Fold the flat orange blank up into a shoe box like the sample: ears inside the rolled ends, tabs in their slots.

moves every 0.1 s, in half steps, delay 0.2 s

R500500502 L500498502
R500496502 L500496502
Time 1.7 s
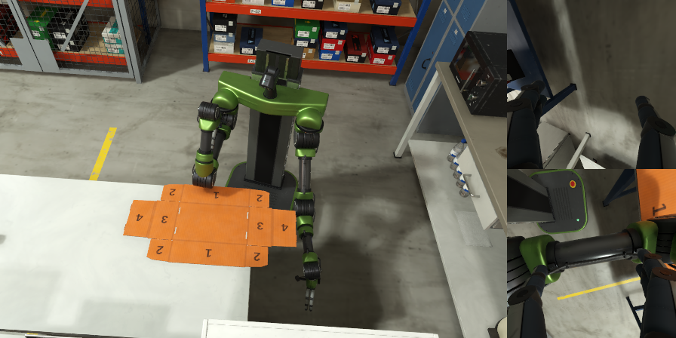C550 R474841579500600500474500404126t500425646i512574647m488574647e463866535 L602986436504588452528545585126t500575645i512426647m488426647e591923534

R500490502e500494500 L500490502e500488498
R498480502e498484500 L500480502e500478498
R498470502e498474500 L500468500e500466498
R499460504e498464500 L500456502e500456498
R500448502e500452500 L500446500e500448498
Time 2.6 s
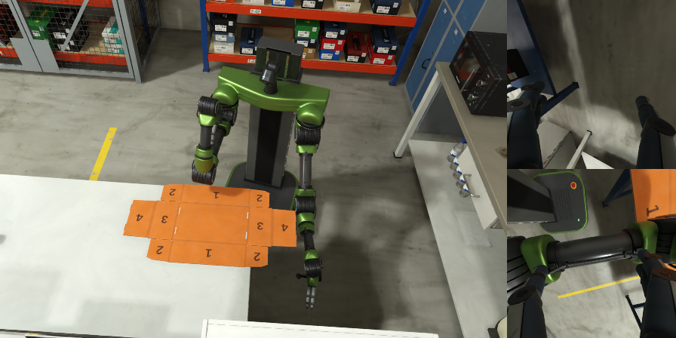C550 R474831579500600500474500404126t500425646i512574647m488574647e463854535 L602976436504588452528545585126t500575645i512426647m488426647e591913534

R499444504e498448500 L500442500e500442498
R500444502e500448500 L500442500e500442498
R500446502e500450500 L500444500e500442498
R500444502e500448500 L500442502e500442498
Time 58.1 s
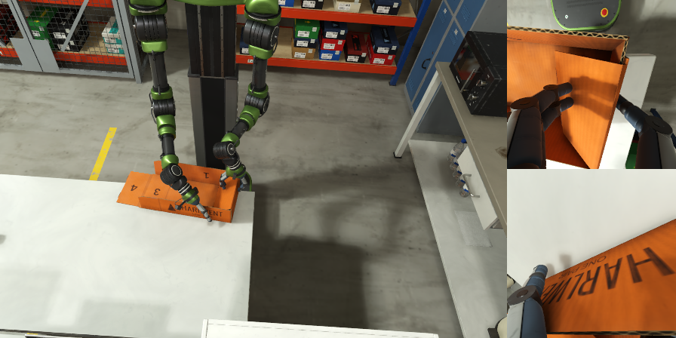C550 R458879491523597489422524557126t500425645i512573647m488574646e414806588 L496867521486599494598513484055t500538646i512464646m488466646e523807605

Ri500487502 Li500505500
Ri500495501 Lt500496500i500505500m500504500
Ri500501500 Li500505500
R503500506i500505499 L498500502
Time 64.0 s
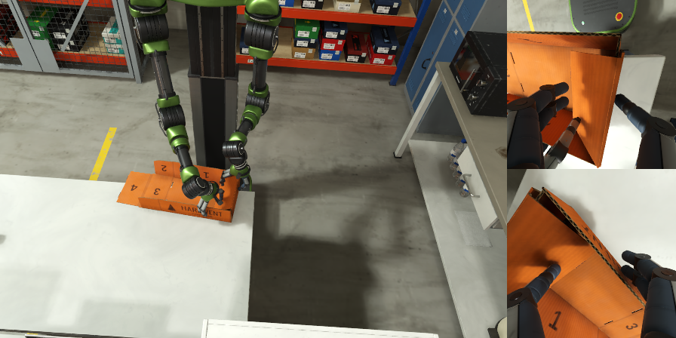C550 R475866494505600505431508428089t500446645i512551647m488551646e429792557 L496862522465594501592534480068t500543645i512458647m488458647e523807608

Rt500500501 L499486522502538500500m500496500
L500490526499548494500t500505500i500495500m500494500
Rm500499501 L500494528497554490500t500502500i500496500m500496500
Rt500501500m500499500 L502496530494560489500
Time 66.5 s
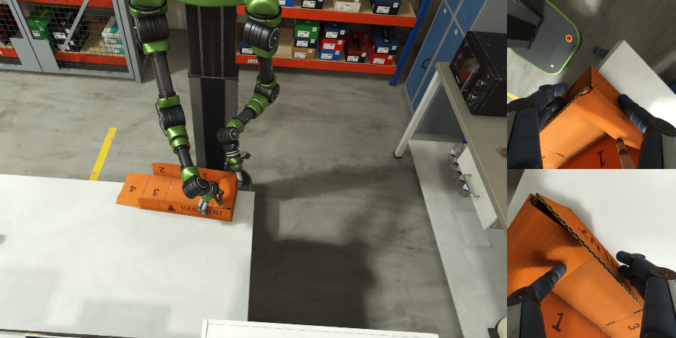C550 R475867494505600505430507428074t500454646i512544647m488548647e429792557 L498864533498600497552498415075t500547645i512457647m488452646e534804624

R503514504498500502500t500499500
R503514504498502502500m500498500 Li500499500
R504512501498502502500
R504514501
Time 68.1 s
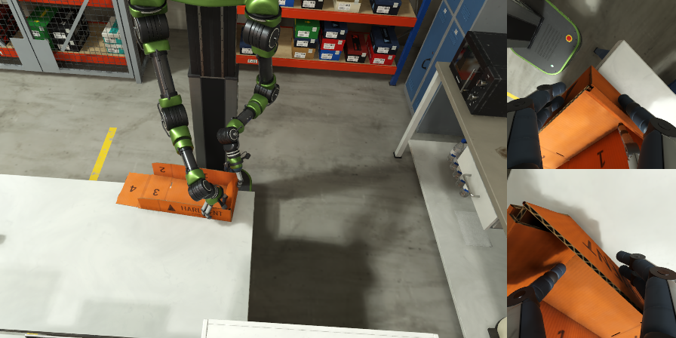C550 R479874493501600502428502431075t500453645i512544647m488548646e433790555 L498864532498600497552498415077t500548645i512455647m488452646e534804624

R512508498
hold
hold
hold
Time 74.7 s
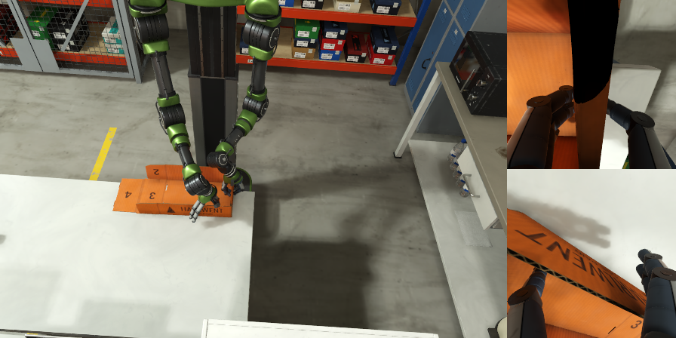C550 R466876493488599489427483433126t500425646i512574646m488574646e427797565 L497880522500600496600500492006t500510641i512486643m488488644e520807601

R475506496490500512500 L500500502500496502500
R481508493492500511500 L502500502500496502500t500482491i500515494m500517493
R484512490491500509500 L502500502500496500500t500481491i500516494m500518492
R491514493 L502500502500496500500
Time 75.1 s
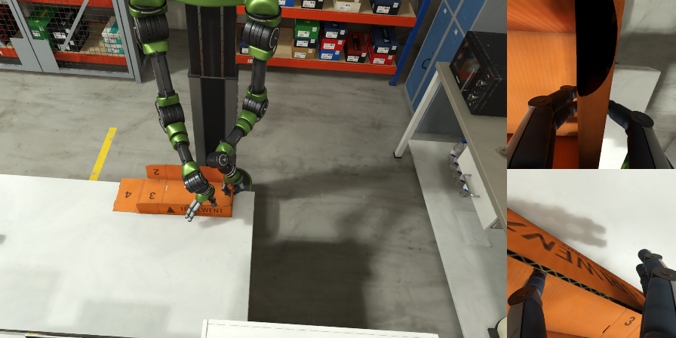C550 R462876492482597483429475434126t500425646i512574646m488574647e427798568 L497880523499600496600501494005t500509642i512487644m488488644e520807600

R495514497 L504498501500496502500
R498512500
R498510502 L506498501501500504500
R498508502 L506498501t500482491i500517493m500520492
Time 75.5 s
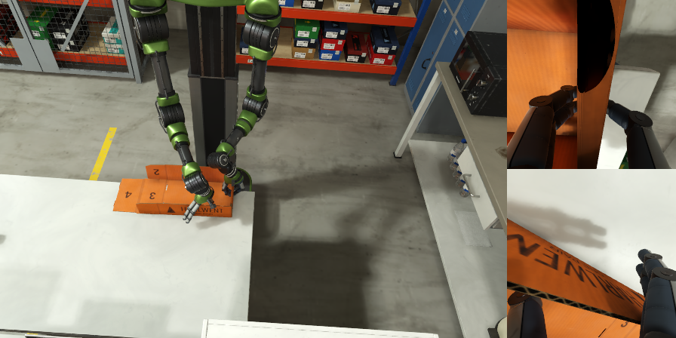C550 R460878491479596480430471435126t500425646i512574646m488574647e427798567 L498880523498600497600502496005t500509642i512487644m488488644e520807601

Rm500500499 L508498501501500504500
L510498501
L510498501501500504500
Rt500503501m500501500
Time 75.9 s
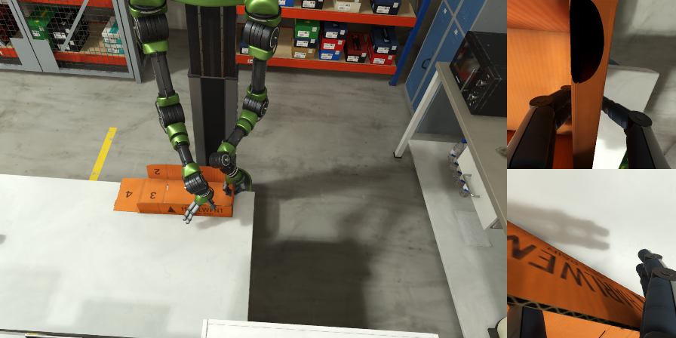C550 R460879490480596481429472435126t500423645i512574646m488573647e427797567 L499880523496600497600504496004t500509642i512487645m488488645e521807601

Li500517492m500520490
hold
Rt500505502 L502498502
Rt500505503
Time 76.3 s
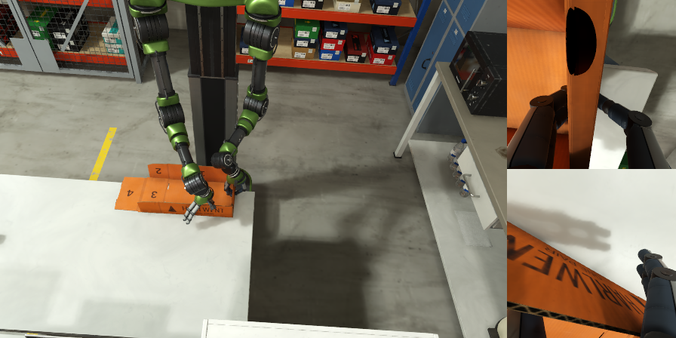C550 R460879490480596481429472435126t500422644i512574646m488575646e427798567 L499880522495600497600505496003t500508642i512488645m488488645e521807602

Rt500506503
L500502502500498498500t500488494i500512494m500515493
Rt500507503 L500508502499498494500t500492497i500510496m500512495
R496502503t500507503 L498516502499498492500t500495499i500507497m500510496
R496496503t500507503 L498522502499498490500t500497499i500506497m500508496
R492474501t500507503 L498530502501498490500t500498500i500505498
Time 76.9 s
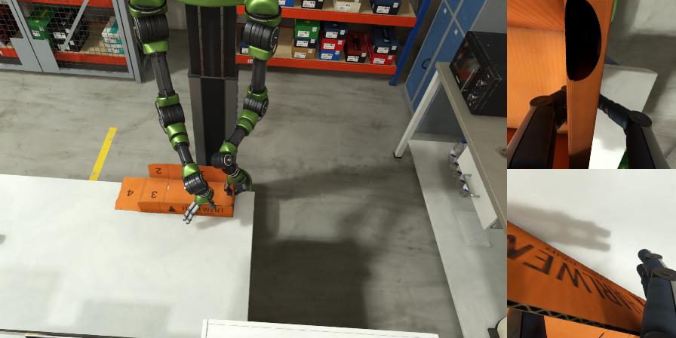C550 R461879491480596481429473435126t500423645i512574646m488574646e427797567 L499880522496600497600504496004t500509642i512488644m488488645e521807601

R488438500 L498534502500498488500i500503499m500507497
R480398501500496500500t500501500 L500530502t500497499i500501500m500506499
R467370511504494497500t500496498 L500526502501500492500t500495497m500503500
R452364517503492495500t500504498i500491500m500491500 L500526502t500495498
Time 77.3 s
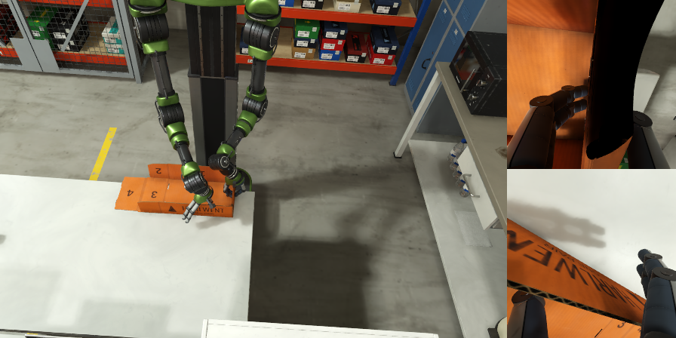C550 R459874491479596480429471435126t500430648i512574646m488574646e426799569 L499883522501600496600499497005t500511644i512488644m488489644e520807599

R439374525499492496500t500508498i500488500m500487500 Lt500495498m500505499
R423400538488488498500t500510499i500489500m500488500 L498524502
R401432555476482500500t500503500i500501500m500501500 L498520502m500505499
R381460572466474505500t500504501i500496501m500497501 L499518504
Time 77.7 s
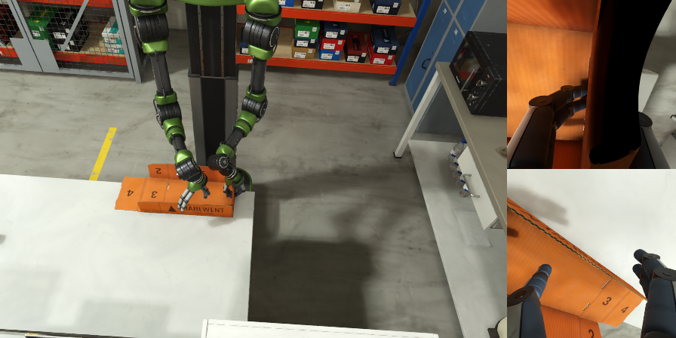C550 R452853493483596480431473432112t500435646i512564647m488564647e421802575 L499883522502600496600498497005t500510643i512487644m488487645e519807599

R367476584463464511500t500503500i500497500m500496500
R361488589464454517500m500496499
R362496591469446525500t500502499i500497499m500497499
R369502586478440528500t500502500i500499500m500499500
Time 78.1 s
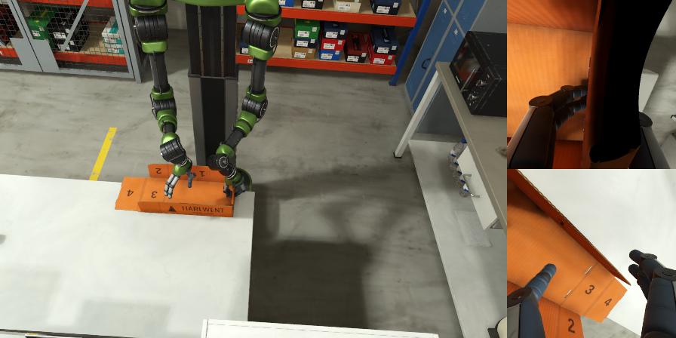C550 R433846504485591460443460429103t500440646i512560647m488560647e412807599 L499883522502600496600498497006t500510643i512487644m488488645e520807599

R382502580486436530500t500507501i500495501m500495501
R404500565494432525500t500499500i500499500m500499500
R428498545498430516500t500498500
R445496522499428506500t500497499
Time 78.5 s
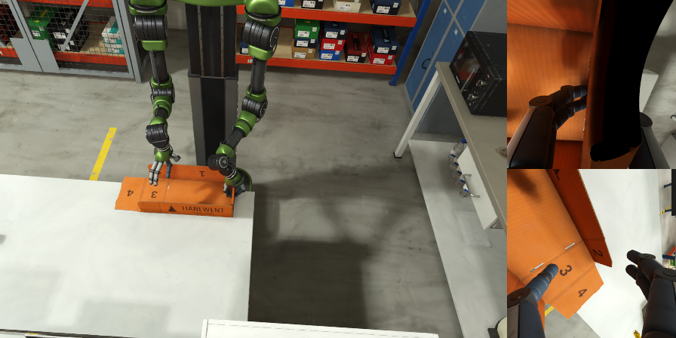C550 R413845517489583445475444421096t500444646i512557647m488557647e410806619 L499883522502600496600498497006t500510643i512487644m488488645e519807599

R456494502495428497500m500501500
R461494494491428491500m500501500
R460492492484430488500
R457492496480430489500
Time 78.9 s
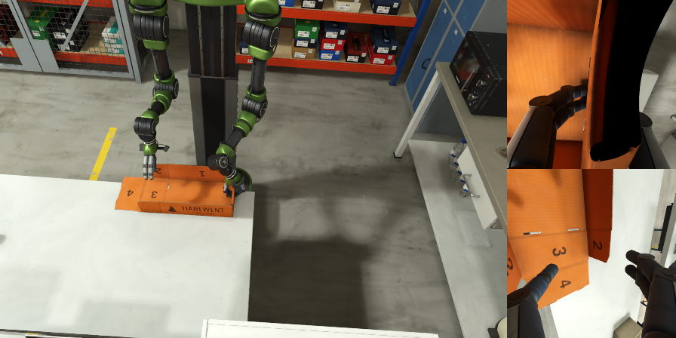C550 R404844521510581443509442419099t500441645i512557647m488557647e414806621 L499883522502600496600498497006t500510643i512487644m488488645e519807599

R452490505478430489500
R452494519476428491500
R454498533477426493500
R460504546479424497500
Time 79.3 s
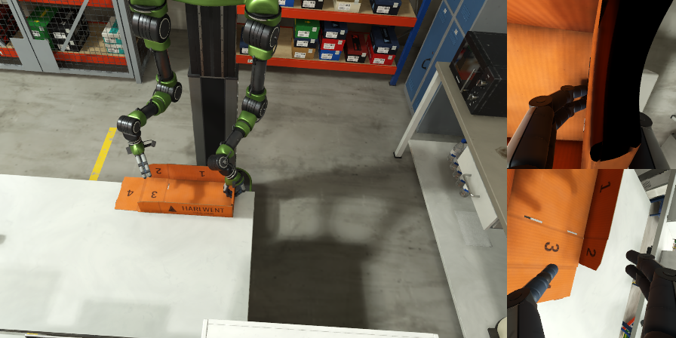C550 R398843520538574444533433434100t500441645i512557647m488558647e416806617 L499883522502600496600498497006t500510643i512487644m488488645e519807599

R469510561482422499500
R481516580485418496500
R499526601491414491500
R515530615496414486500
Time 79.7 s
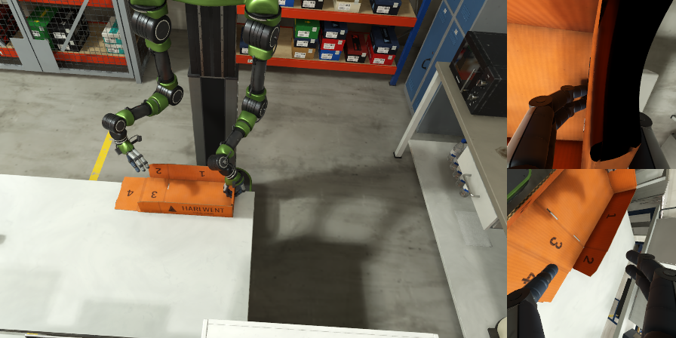C550 R392843528561566457554425461100t500441645i512557647m488558647e417807614 L499883522502600496600498497006t500510643i512487644m488488645e519807599

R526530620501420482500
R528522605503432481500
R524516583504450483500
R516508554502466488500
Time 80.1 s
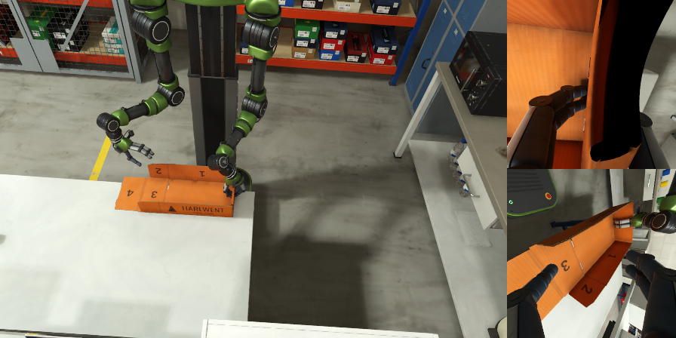C550 R394848547579560488559420490100t500441645i512557647m488558647e419807614 L499883522502600496600498497006t500510643i512487644m488488645e519807599

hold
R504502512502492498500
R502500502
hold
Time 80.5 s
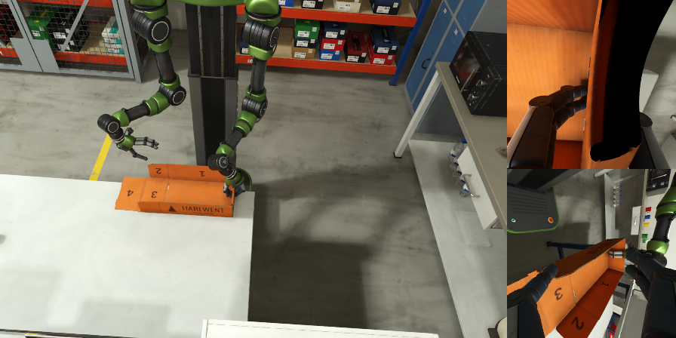C550 R397849556584554504554416500100t500441645i512557647m488558647e420806615 L499883522502600496600498497006t500510643i512487644m488488645e519807599

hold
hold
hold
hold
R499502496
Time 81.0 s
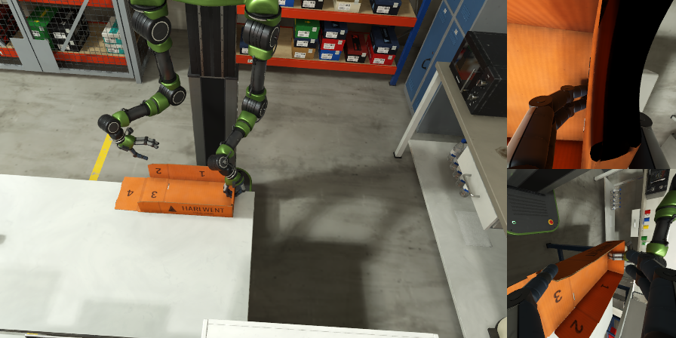C550 R397849556584554505554416499100t500441645i512557647m488558647e420806615 L499883522502600496600498497006t500510643i512487644m488488645e519807599

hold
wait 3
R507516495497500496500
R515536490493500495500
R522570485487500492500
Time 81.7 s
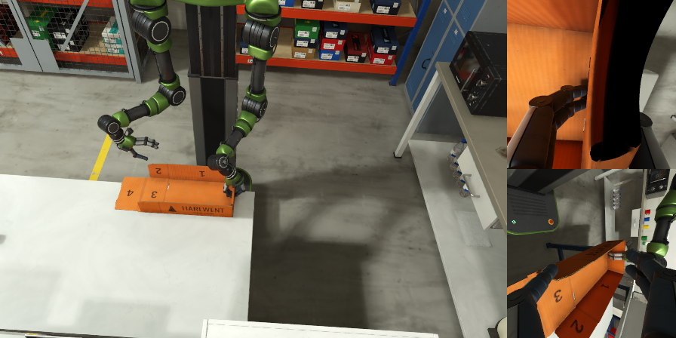C550 R397849556584554505554416499100t500441645i512557647m488558647e420806615 L499883522502600496600498497006t500510643i512487644m488488645e519807599

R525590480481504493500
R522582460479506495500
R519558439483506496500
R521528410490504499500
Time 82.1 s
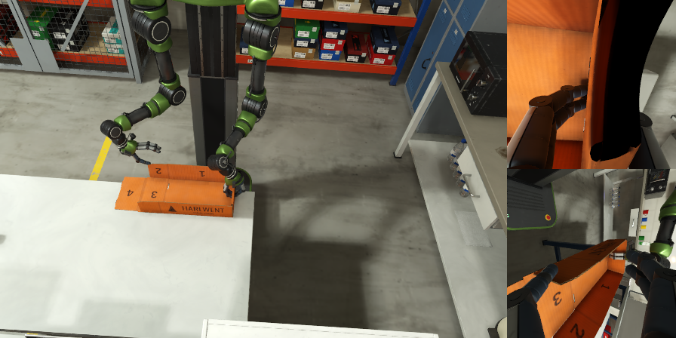C550 R400860554586551501551414505100t500441645i512557647m488558647e421806615 L499883522502600496600498497006t500510643i512487644m488488645e519807599

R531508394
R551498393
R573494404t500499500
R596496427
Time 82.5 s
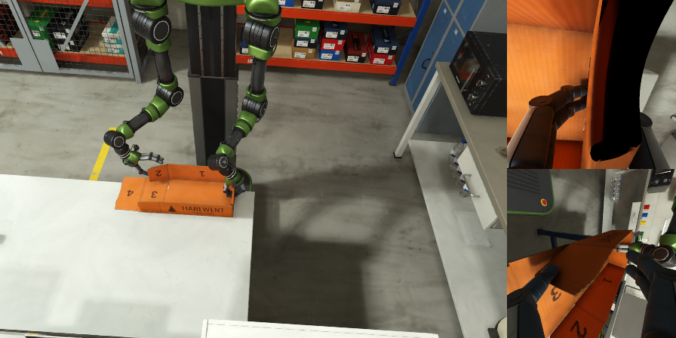C550 R404865540587550496550414509099t500441645i512557647m488558647e415807611 L499883522502600496600498497006t500510643i512487644m488488645e519807599

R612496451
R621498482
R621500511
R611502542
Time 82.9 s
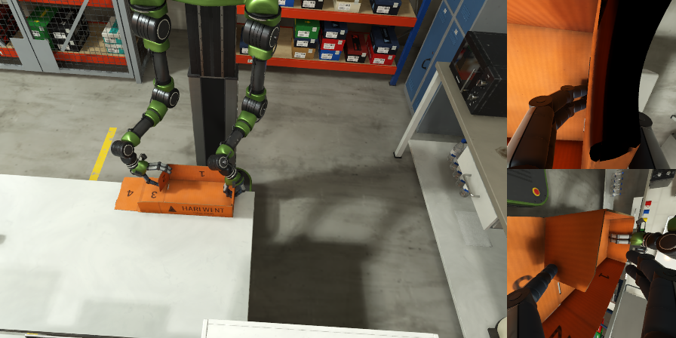C550 R419864528586550496551414509101t500440645i512557647m488558647e413807611 L499883522502600496600498497006t500510643i512487644m488488645e519807599

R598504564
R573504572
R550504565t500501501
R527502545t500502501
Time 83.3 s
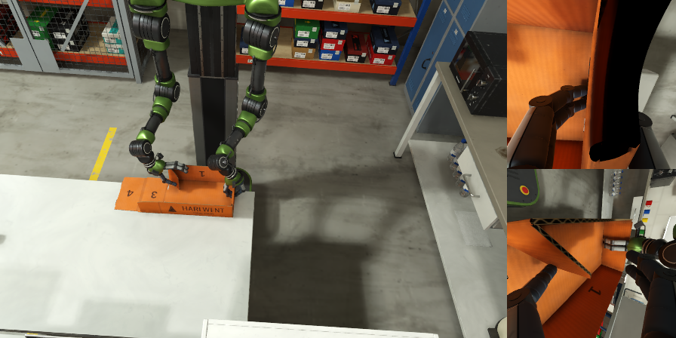C550 R437865535586551496551414509101t500440645i512557647m488558647e414805624 L499883522502600496600498497006t500510643i512487644m488488645e519807599

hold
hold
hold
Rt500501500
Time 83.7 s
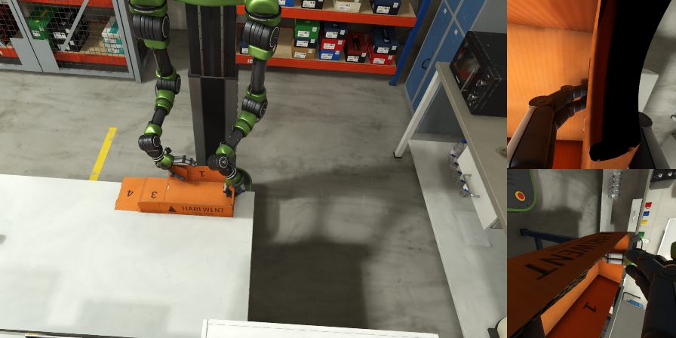C550 R442865542586550496551414510100t500441646i512557647m488558647e414804629 L499883522502600496600498497006t500510643i512487644m488488645e519807599

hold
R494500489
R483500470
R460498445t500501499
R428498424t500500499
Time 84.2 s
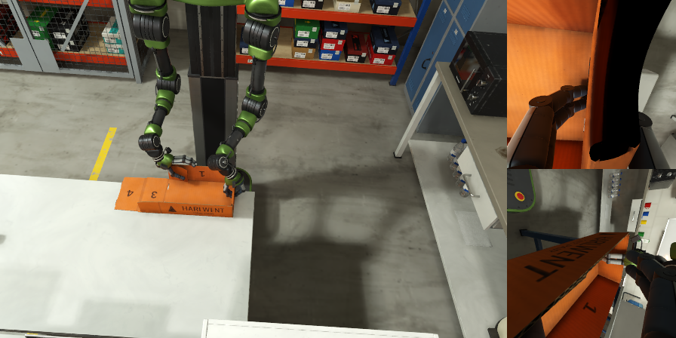C550 R441865541586550496550414509099t500441646i512557647m488558647e414804628 L499883522502600496600498497006t500510643i512487644m488488645e519807599

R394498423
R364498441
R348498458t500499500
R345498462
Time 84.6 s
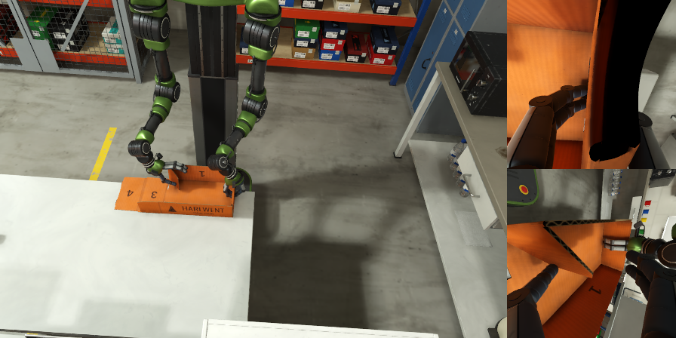C550 R427864529587550496550414509099t500442645i512557647m488558647e414807614 L499883522502600496600498497006t500510643i512487644m488488645e519807599

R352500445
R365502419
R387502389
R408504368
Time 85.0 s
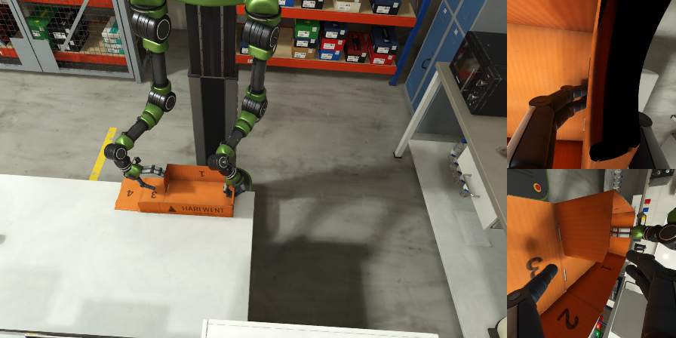C550 R403864521587549496550414509100t500441645i512557647m488558647e406807598 L499883522502600496600498497006t500510643i512487644m488488645e519807599

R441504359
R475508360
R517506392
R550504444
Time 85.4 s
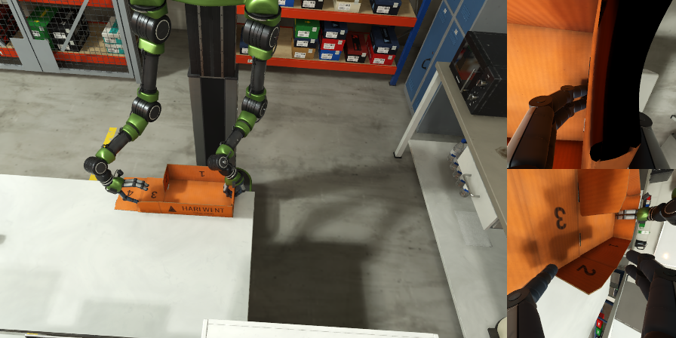C550 R391865500587549496549414509100t500441645i512557647m488558647e393801575 L499883522502600496600498497006t500510643i512487644m488488645e520807599

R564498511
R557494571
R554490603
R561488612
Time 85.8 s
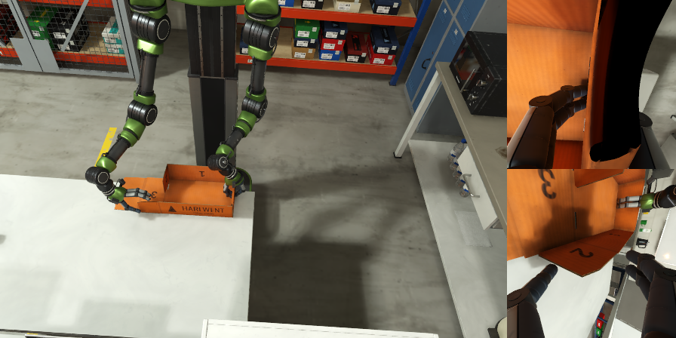C550 R399866496586550496550414509100t500441645i512557647m488558647e396801575 L499883522502600496600498497006t500510643i512487644m488488645e520807599

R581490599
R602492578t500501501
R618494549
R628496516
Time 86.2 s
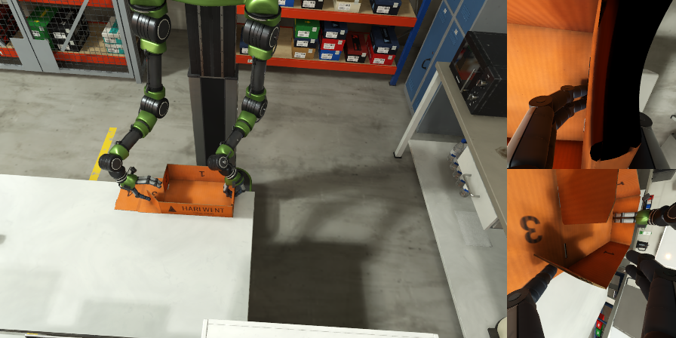C550 R410864512586551496551414509101t500440645i512557647m488558647e406807594 L499883522502600496600498497006t500510643i512487644m488488645e519807599

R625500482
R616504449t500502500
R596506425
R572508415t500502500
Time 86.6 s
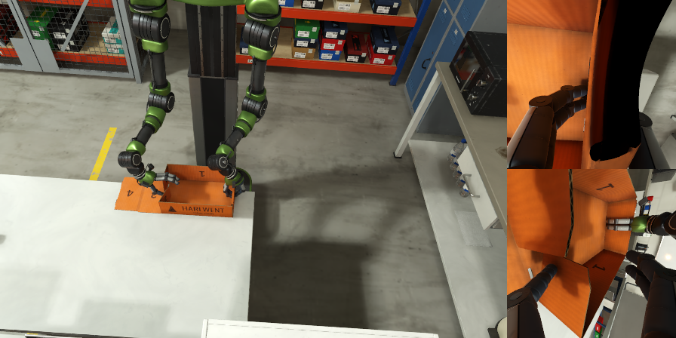C550 R430864512586551496551414509101t500440646i512557647m488558647e409807599 L499883522502600496600498497006t500510643i512487644m488488645e519807599

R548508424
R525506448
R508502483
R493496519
